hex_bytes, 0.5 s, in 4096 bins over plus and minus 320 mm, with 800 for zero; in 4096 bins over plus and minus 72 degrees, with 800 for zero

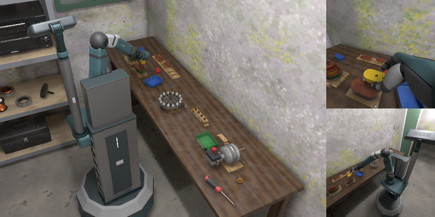R -146 1099 1932, -22 81 54, 92 -2 40, 20, tips 16 22 124, 15 68 125, 6 45 64. Base. Camera 2035, 0 63 78, 100 0 0

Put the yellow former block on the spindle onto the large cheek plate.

8C97EB8B48328337DDF2C7F78038058008008008007FE807800800800
